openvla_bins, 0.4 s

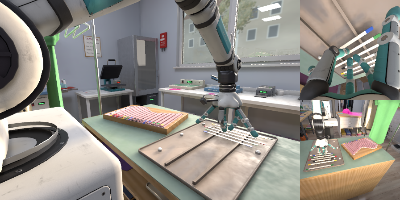R 315 113 612, 6 98 17, 76 -15 63, 17, tips 0 -16 146, 110 -36 132, 10 14 147, -10 13 147, -109 -35 132. Base. Camera 299, -2 -98 -21

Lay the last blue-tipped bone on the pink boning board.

120 153 119 128 129 128 27 128 128 128 128 128 128 128 128 128 128 128 128 128 128 128 128 128 128
